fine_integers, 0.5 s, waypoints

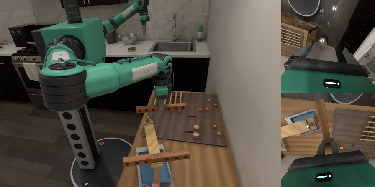R 493 -311 1061, 1 0 -100, -10 100 0, 19. L 382 503 1239, 0 0 -100, 0 100 0, 110. Base. Camera 485 -936 1504, -11 86 -51, 99 8 -8
49315,-31071,106133,-1491,31320,-31,1903,38202,50267,123918,-7,-31396,25,11000,0,0,0

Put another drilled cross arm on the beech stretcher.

45625,-37858,109292,-2624,31301,-19,3,38180,50219,123944,-8,-31406,8,11000,-4,14,4
